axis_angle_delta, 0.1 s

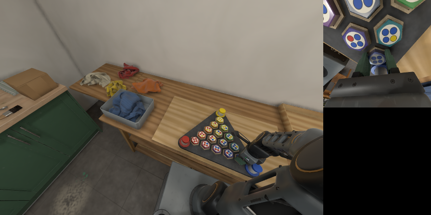R 310 -131 47, -1 0 -100, 84 -54 -1, 38. Base. Camera 12 194 635, 60 23 -76, 36 -93 0

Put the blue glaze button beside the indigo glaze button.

position: 0.0 0.0 0.0; rotation: -0.69 -0.71 -0.12 0.1; gripper: 4.9
base: 0.0 0.0 0.0
